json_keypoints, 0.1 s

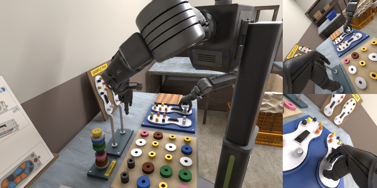R 221 -102 43, 0 -1 -100, 98 17 0, 26, tips 12 20 104, 20 59 105, 5 59 105, -8 35 53, -18 33 47. L 262 343 238, 0 0 -100, -54 84 0, 38, tips 13 -5 104, 12 -73 105, 5 -36 63, -9 -33 55, -18 -33 50. Base. Camera -195 779 572, 61 -69 -40, -76 -65 -3
{"right": {"points": [220.9, -100.7, 162.7, 198.5, -105.8, 42.7, 244.3, -97.8, 42.8], "thumb": [11.9, 20.0, 104.1], "index": [19.8, 59.0, 105.5], "middle": [5.0, 59.0, 105.0], "ring": [-8.4, 34.5, 53.4], "little": [-18.4, 33.3, 46.9]}, "left": {"points": [262.0, 343.1, 357.7, 246.5, 366.8, 237.6, 277.5, 318.2, 237.8], "thumb": [12.6, -4.6, 104.3], "index": [12.4, -73.5, 105.2], "middle": [5.5, -36.2, 62.6], "ring": [-8.8, -33.4, 55.2], "little": [-18.3, -32.6, 49.9]}, "base": [0.0, 0.0, 0.000]}

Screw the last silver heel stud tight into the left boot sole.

{"right": {"points": [220.5, -103.3, 162.7, 203.9, -119.0, 42.6, 238.0, -87.3, 42.8], "thumb": [11.4, 19.8, 104.1], "index": [19.7, 59.0, 105.7], "middle": [5.0, 58.9, 105.1], "ring": [-8.5, 34.9, 54.2], "little": [-18.5, 33.6, 47.3]}, "left": {"points": [262.5, 341.9, 358.0, 246.8, 365.7, 237.9, 277.7, 317.3, 238.0], "thumb": [12.2, -3.9, 104.3], "index": [12.2, -74.2, 105.3], "middle": [5.5, -36.2, 62.7], "ring": [-8.8, -33.4, 55.3], "little": [-18.1, -32.6, 50.0]}}
